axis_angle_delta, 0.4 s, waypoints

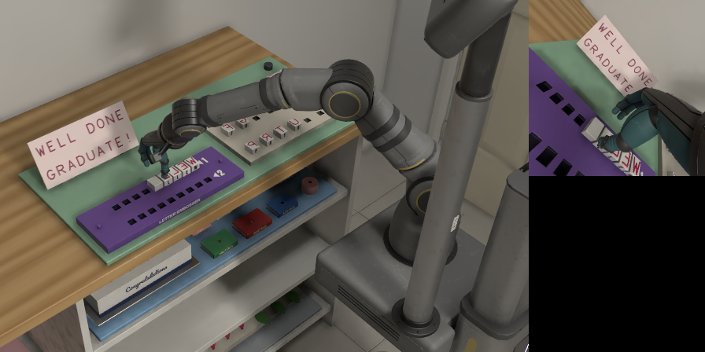R 542 308 71, 0 0 -100, 100 3 0, 42, tips 12 12 105, 18 66 105, 3 66 105. Base. Camera -519 987 1146, 55 -51 -66, -66 -75 3

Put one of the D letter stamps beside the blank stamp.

position: 7.9 -14.2 0.8; rotation: 0.81 0.09 0.58 0.1; gripper: 4.3; thumb: 0.0 -0.1 0.0; index: 0.0 0.1 0.0; middle: 0.0 0.1 0.0
base: 0.0 0.0 0.0
